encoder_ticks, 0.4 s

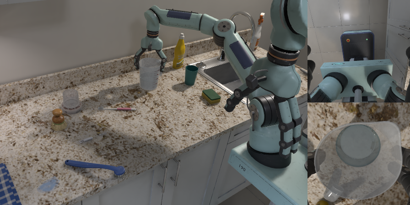R joints -69 -44 -107 57 -86 103 -44, 160 -899 123, 1 0 -100, 70 -71 1, 107, tips 0 -67 176, 15 63 178, -15 63 178. L joints -48 26 -2 64 -61 130 87, 449 -35 453, 0 0 -100, 0 -100 0, 152, tips 0 92 177, 15 -91 178, -15 -91 178. Torso joints 539. Camera 1007 270 897, -50 -65 -57, -82 56 8
1268,1549,827,2700,1075,3219,1552,107,0,-67,176,15,63,178,-15,63,178,1505,2349,2030,2781,1359,3530,3043,152,0,92,177,15,-91,178,-15,-91,178,539

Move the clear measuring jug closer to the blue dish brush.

1319,1583,883,2782,1073,3226,1597,93,0,-47,177,15,46,178,-15,46,178,1506,2346,2031,2785,1361,3526,3046,152,0,92,177,15,-91,178,-15,-91,178,540
